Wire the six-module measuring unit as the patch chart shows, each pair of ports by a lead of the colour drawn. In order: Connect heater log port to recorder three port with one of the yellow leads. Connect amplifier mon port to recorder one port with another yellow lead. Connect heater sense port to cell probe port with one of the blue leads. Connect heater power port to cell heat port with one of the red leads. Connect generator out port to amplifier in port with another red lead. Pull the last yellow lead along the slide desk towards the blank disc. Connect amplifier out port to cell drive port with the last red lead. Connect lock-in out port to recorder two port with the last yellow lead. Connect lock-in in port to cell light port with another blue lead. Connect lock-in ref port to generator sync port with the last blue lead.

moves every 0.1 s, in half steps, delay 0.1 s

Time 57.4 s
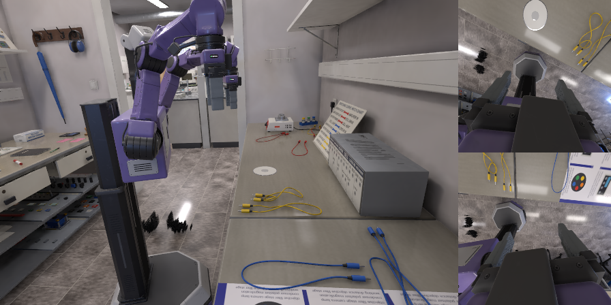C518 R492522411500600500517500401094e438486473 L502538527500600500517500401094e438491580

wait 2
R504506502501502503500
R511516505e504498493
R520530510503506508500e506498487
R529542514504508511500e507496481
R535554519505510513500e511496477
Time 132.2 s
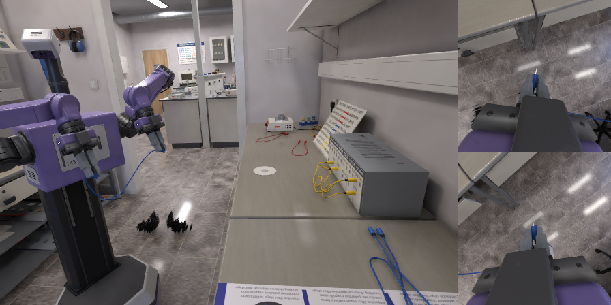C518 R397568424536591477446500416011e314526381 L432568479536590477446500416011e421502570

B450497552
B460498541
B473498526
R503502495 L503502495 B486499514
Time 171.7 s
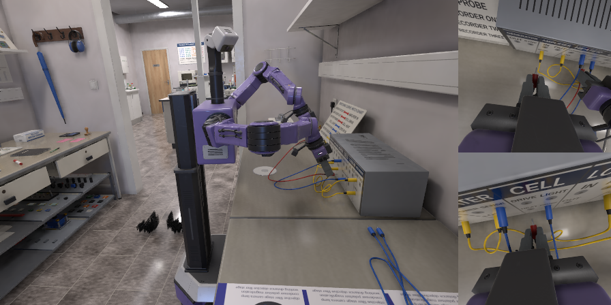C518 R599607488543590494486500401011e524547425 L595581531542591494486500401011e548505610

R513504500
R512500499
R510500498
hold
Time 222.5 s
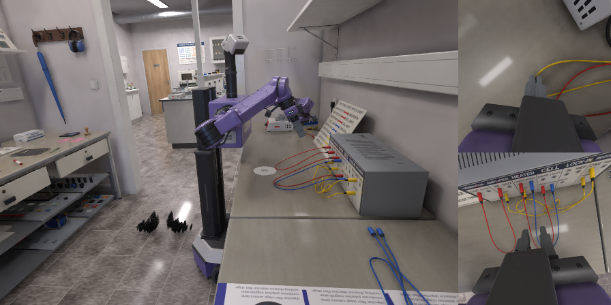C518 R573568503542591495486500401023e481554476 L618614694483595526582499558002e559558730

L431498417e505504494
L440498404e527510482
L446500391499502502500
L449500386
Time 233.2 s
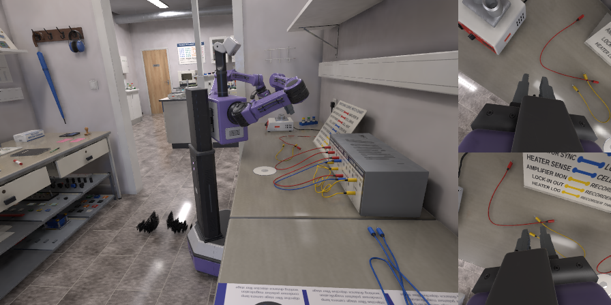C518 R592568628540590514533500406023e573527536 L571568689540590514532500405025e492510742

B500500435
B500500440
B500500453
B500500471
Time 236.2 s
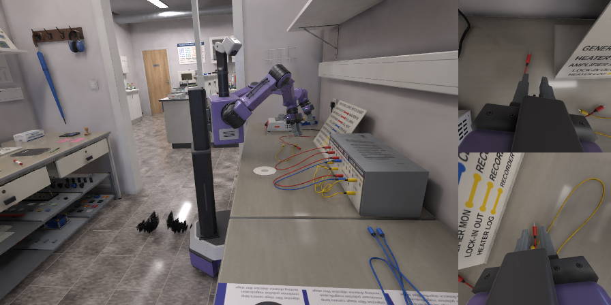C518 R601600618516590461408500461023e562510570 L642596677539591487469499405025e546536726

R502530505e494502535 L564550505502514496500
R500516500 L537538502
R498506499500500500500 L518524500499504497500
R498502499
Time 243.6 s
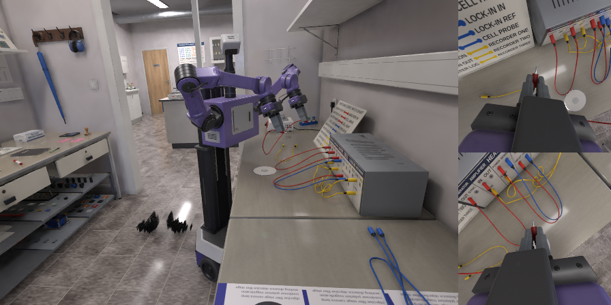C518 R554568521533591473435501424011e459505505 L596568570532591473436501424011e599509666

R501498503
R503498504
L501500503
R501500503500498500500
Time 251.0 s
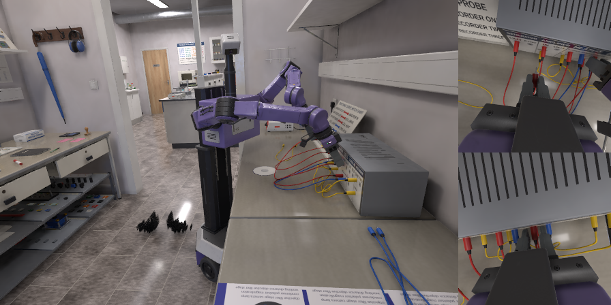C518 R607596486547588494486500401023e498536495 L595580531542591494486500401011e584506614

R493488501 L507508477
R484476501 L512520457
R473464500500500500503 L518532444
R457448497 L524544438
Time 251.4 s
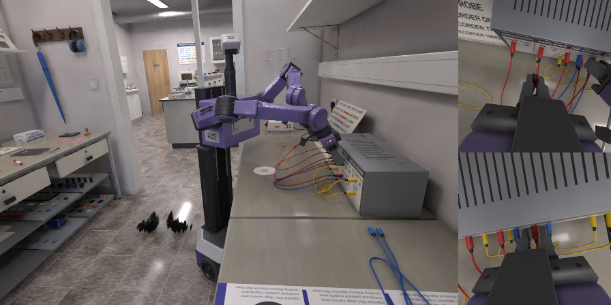C518 R606593486547588494486500401023e496534495 L596582527542591494486500401011e583510608

R441436489501500503500 L525552441
R418430480500500504500e424474483 L524554456e504554460
R402430472502500505500 L522550473
R390432466502500505500 L520538487
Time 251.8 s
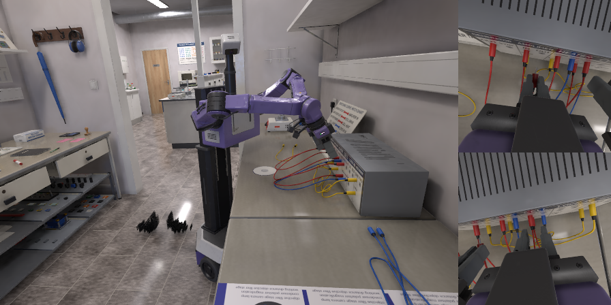C518 R596583484546588493486500401026e485529492 L600591517541591494486500401011e583519601

R385434462501500507500 L519526494
R392442465501500507500 L515514496
R407450468 L514506498
R432464476502500505500e445506495 L513502500
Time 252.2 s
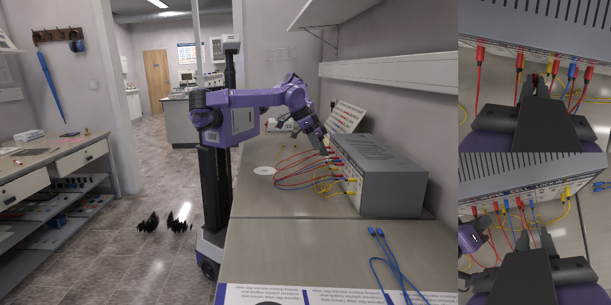C518 R578572478544590494486500401026e469527491 L603595516542591494486500401011e584521600

R452474483e463504498 L512500499
R473486491e481504497 L509500500
hold
hold
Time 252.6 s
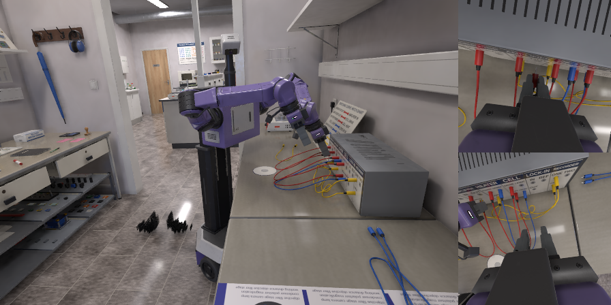C518 R570568476542590494486501401026e464527490 L605596516542591494486500401011e585522600

hold
hold
L507498499
L514498498
L519498498
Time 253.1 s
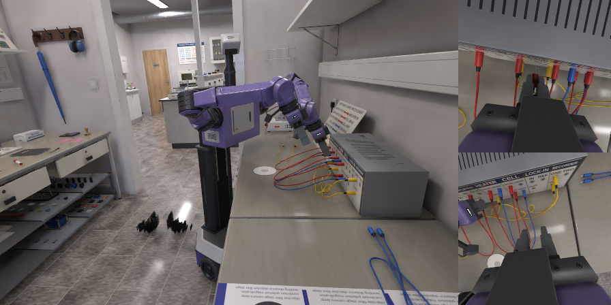C518 R569568475542591495486501401026e464527490 L606595516542591494486500401011e585522600

L517500497
L514500498
L512500497
L512500499
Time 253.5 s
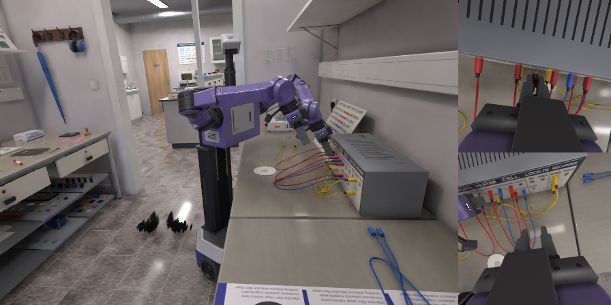C518 R569568475542591495486501401026e464527490 L609595515542591494486500401011e586523600

L512500499
L510500498500500500500
L507500499
hold
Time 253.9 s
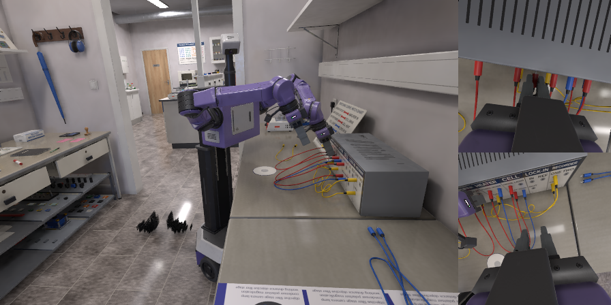C518 R569568475542590494486501401026e464527490 L610595515541591494486500401011e586523600

hold
L510500498
L517500497
L521500497
L526500497
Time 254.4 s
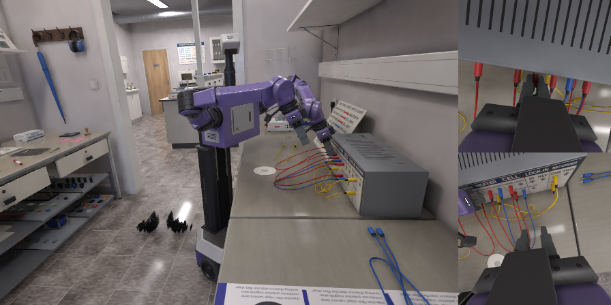C518 R569568476542590494486501401026e464527490 L611595515541591494486500401011e586524599

L526500497
L524500496
hold
hold
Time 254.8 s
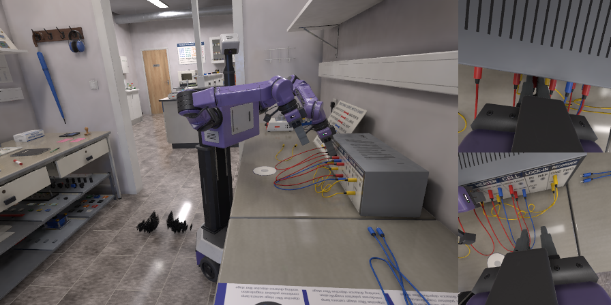C518 R569568476542590494486501401026e464527490 L611595515540592495486500401011e587525599

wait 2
L517500497
L512500499
L504500500e501498503
L502500501
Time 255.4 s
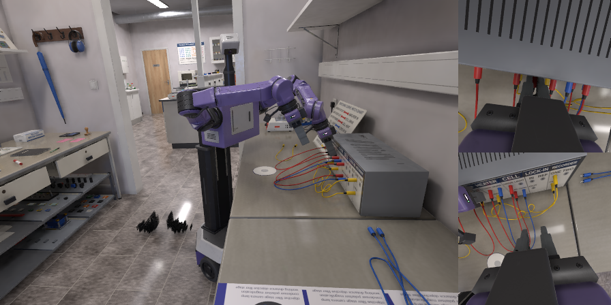C518 R569568475542590494486501401026e464527490 L611595515540592494486500401011e587524599

L500500500
hold
hold
L502500501
L502500501500500500512
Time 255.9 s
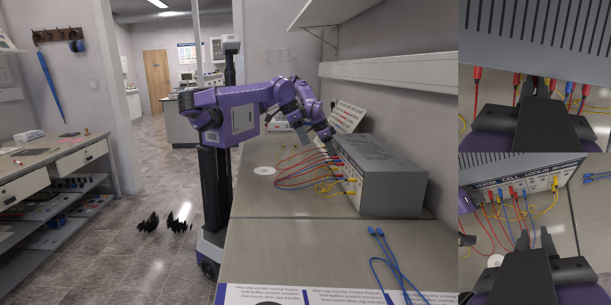C518 R570568475542591495486501401026e464528490 L611595515541591494486500401011e587524600

hold
L502500501
hold
R499500502 L500498500
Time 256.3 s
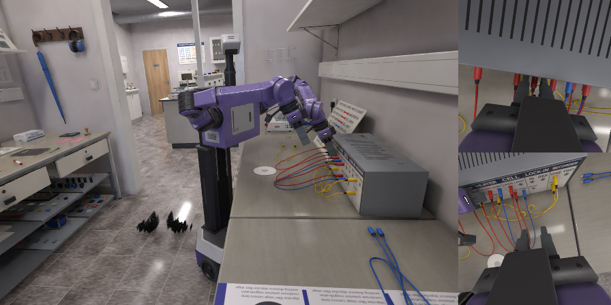C518 R570568475542591495486501401026e464528490 L612595515541591494486500401023e587524600

R497500512500504500500 L497494501
R491500527500510500500 L493486501
R482498551500518500500 L486472506
R473500578500526500500 L480456514500502500503
R465498603500536500500 L473442536500508500500
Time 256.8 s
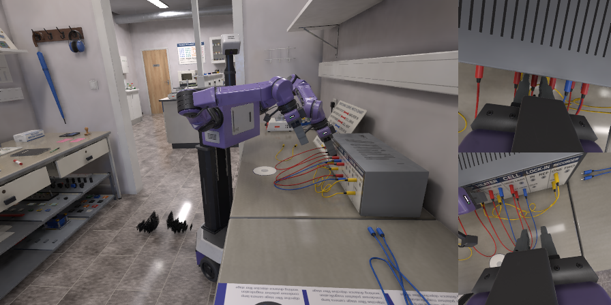C518 R568568479542591493481501402026e462527491 L611594515541591494486500401023e586523600

R458498622500544500500e476460522 L469436558500516500500e518436567
R455498634500548500500e484450528 L469438590500526500500e533428601
R454498635500548500500e497442534 L470442612500534500500e542430628
R456500626501544503500e505438540 L472448631500538500500e543440648
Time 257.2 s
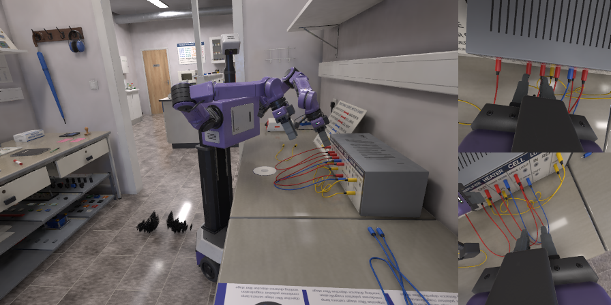C518 R561568500539590481456501410026e457518495 L605583526541591490476500403026e590510615

R462500609501538503500e513440542 L471450642502542501500e542456661
R471500582502530501500 L470454643502542501500e540476669
R479500557502520501500 L471456642502542501500e535494669
R490500530502512501500 L472460631502538501500e527510658
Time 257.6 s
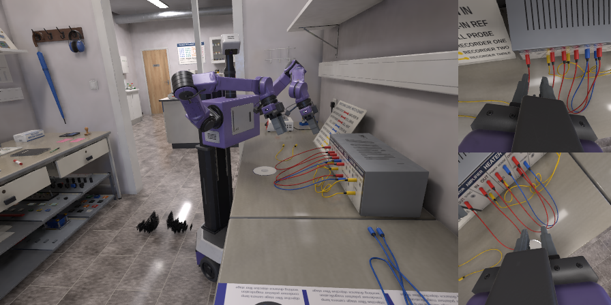C518 R555568518534590474438500422026e459509502 L600574548537591480454499411026e597504643

R496500513 L475466615502534501500e519520638
L480474586502526501500e511524605
L488482561502518501500e506520574
L495490533503510499500e503514539
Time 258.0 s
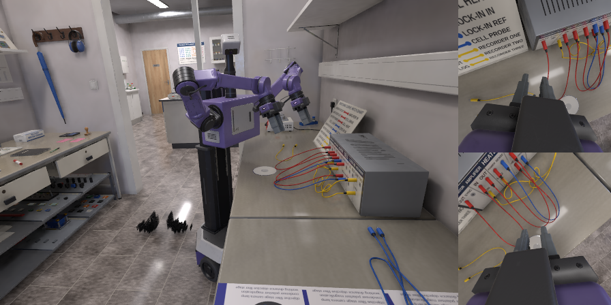C518 R554568520532591473435501424026e459508503 L597569565533591473439499421026e599507660

Le501506516
hold
L500500500
hold
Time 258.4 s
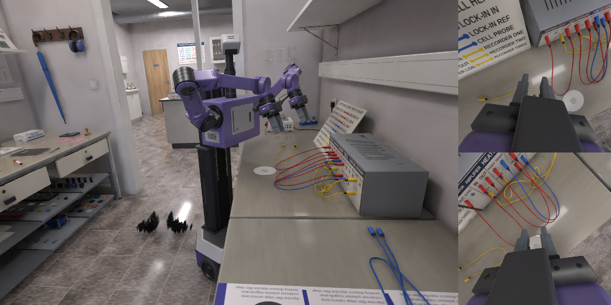C518 R554568520532591473435501424026e459508503 L596568570532591473435500424026e599509665

hold
B501500504
B504500515
B507500532
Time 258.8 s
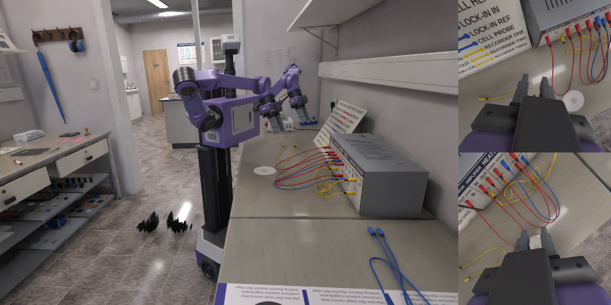C518 R555568521533591474436501423026e461508502 L597568571533591473437500423026e599509666

L504500502 B511500548
B514501561
R503500504 L503500504 B517501570
L501502503 B518501574
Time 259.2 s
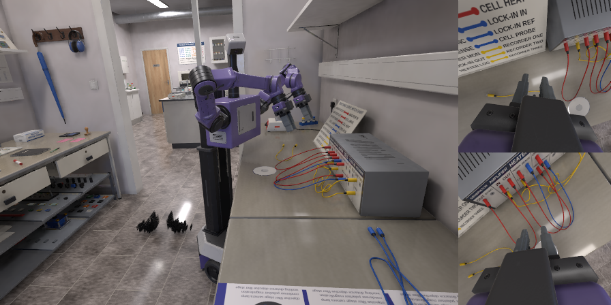C518 R574568529537591479449501414026e484508495 L607568585537591479450500414026e594509680

B518501572
R502500501 L499500502 B517501568
B514501560
B511501548
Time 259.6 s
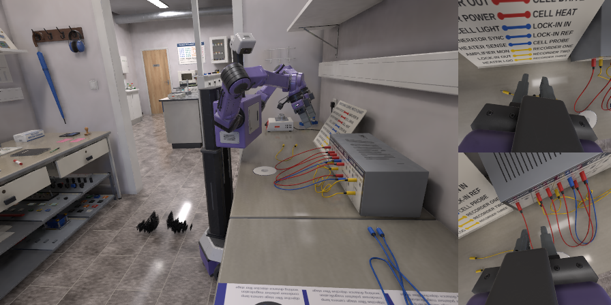C518 R593568541539591486465501406026e507508492 L616568602540591486465500406026e587509691

R496498498 L498498499 B507500532
B503500516
L497498496 B495500510
L497500496 B483500517
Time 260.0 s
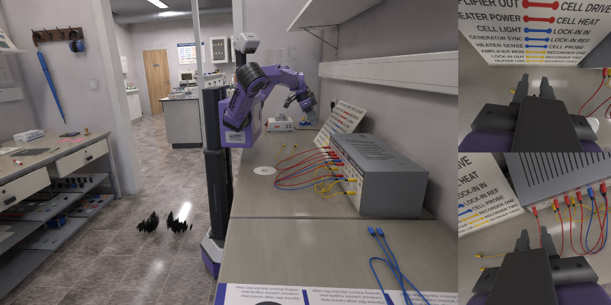C518 R601568548540591489473500404026e522508492 L619568610541591489473500404026e582509699

B468499532
B455498547
R492496507 L492496507 B445497558
B438496564
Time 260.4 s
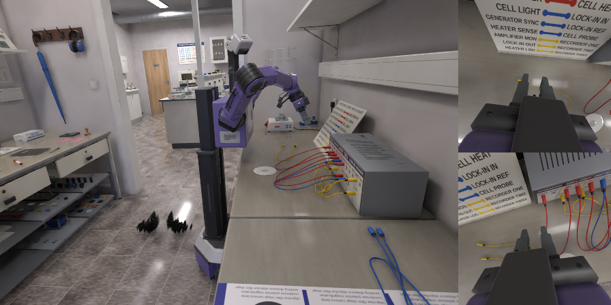C518 R593568560541591493482501402026e520508496 L605568624541591493482500402026e564509706

L497498501 B433496568
B432496567
B435496564
B442497559
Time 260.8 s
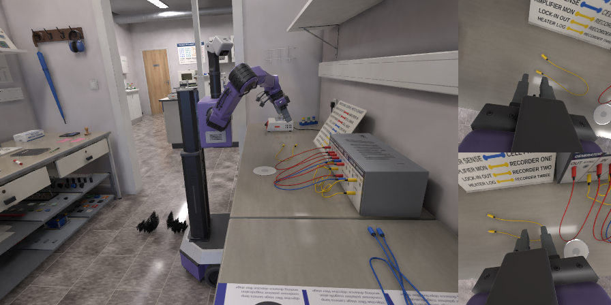C518 R574568583542591501500501400026e515508506 L573568648542591501501500400026e519509721

B451497550
B462498538
L506502496 B475499525
R505502498 B488499509
